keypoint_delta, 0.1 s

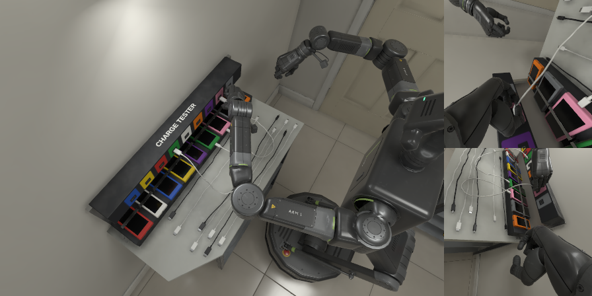R 266 900 853, -8 98 18, -93 0 -38, 5, tips 18 32 106, 18 62 108, 7 44 74, -10 41 66, -21 39 59. L 5 868 687, -59 71 39, -56 -1 -83, 0, tips 18 -37 106, 19 -56 108, 6 -43 74, -10 -41 65, -22 -39 59. Base. Camera 1049, -1 88 48, 100 1 0

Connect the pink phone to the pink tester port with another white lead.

R500500500504500501496500498t500500500i500500500m500500501r500500500l500500500 L496500503t501494496i502508496m500500497r500500497l501499498 B500500500
